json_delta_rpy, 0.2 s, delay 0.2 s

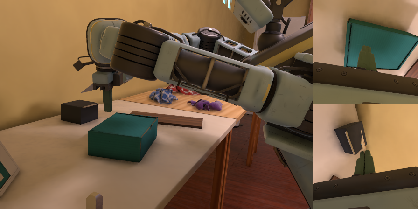R 748 -198 976, 82 -20 -53, 53 -5 85, 0. L 597 54 928, 1 -15 -99, 11 -98 15, 0. Base. Camera 197 850 1135, 28 -94 -21, -95 -30 6

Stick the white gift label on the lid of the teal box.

{"right": {"position": {"x": -42.7, "y": 19.2, "z": -0.6}, "rotation": {"roll": -0.4, "pitch": -1.9, "yaw": 2.1}}, "left": {"position": {"x": 0.6, "y": -0.4, "z": 0.0}}}
